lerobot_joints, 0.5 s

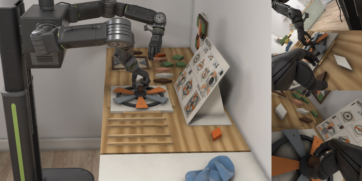R joints 105 24 -128 119 42 -50 95, 462 -22 65, -2 -1 -100, 91 42 -2, 35, tips 12 15 104, 20 62 105, 5 63 105, -8 34 55, -18 32 49. L joints 92 45 -103 66 135 -80 -96, 546 241 124, 0 -2 -100, 33 94 -2, 49, tips 13 -9 104, 20 -70 105, 6 -70 105, -9 -34 55, -18 -33 50. Torso joints 690. Base. Camera 339 -1679 787, 6 91 -41, 100 -6 1
{"right_j1.pos": 105.4, "right_j2.pos": 23.7, "right_j3.pos": -128.0, "right_j4.pos": 118.9, "right_j5.pos": 42.4, "right_j6.pos": -49.7, "right_j7.pos": 94.6, "right_grip.pos": 43, "right_thumb_x.pos": 12.4, "right_thumb_y.pos": 15.5, "right_thumb_z.pos": 104.5, "right_index_x.pos": 19.8, "right_index_y.pos": 62.5, "right_index_z.pos": 105.4, "right_middle_x.pos": 5.4, "right_middle_y.pos": 62.9, "right_middle_z.pos": 105.5, "right_ring_x.pos": -7.9, "right_ring_y.pos": 33.7, "right_ring_z.pos": 54.9, "right_little_x.pos": -18.0, "right_little_y.pos": 32.5, "right_little_z.pos": 49.0, "left_j1.pos": 91.8, "left_j2.pos": 44.8, "left_j3.pos": -103.3, "left_j4.pos": 66.4, "left_j5.pos": 134.5, "left_j6.pos": -80.3, "left_j7.pos": -95.7, "left_grip.pos": 61, "left_thumb_x.pos": 13.0, "left_thumb_y.pos": -8.8, "left_thumb_z.pos": 104.3, "left_index_x.pos": 20.4, "left_index_y.pos": -70.4, "left_index_z.pos": 105.4, "left_middle_x.pos": 5.8, "left_middle_y.pos": -70.1, "left_middle_z.pos": 105.1, "left_ring_x.pos": -8.5, "left_ring_y.pos": -34.0, "left_ring_z.pos": 55.4, "left_little_x.pos": -18.1, "left_little_y.pos": -32.9, "left_little_z.pos": 50.2, "t1.pos": 690.0, "forward.pos": 0.0, "left.pos": 0.0, "turn_left.pos": 0.0}

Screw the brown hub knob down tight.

{"right_j1.pos": 97.0, "right_j2.pos": 25.8, "right_j3.pos": -118.5, "right_j4.pos": 119.5, "right_j5.pos": 41.5, "right_j6.pos": -64.5, "right_j7.pos": 98.5, "right_grip.pos": 31, "right_thumb_x.pos": 12.6, "right_thumb_y.pos": 22.8, "right_thumb_z.pos": 103.6, "right_index_x.pos": 19.4, "right_index_y.pos": 56.5, "right_index_z.pos": 105.1, "right_middle_x.pos": 5.4, "right_middle_y.pos": 56.6, "right_middle_z.pos": 104.8, "right_ring_x.pos": -8.0, "right_ring_y.pos": 33.8, "right_ring_z.pos": 54.6, "right_little_x.pos": -18.0, "right_little_y.pos": 32.6, "right_little_z.pos": 49.0, "left_j1.pos": 91.9, "left_j2.pos": 44.8, "left_j3.pos": -103.3, "left_j4.pos": 66.4, "left_j5.pos": 134.5, "left_j6.pos": -80.4, "left_j7.pos": -95.6, "left_grip.pos": 61, "left_thumb_x.pos": 13.1, "left_thumb_y.pos": -8.8, "left_thumb_z.pos": 104.4, "left_index_x.pos": 20.3, "left_index_y.pos": -70.7, "left_index_z.pos": 105.5, "left_middle_x.pos": 5.8, "left_middle_y.pos": -70.3, "left_middle_z.pos": 105.1, "left_ring_x.pos": -8.5, "left_ring_y.pos": -34.0, "left_ring_z.pos": 55.4, "left_little_x.pos": -17.9, "left_little_y.pos": -32.9, "left_little_z.pos": 50.3, "t1.pos": 689.1, "forward.pos": -0.2, "left.pos": -0.1, "turn_left.pos": 0.0}
